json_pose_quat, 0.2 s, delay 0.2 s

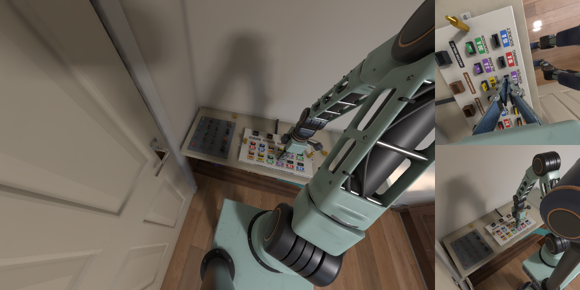R 406 -60 53, 0 0 -100, -100 -3 0, 4. Base. Camera -13 155 702, 52 15 -84, 28 -96 0
{"arm": {"position": [0.406, -0.060, 0.053], "rotation": [0.000, 0.717, -0.697, 0.000], "gripper": 0.004}, "base": [0.000, 0.000, 0.000]}

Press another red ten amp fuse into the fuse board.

{"arm": {"rotation": [0.000, 0.717, -0.697, -0.001], "gripper": 0.014}}
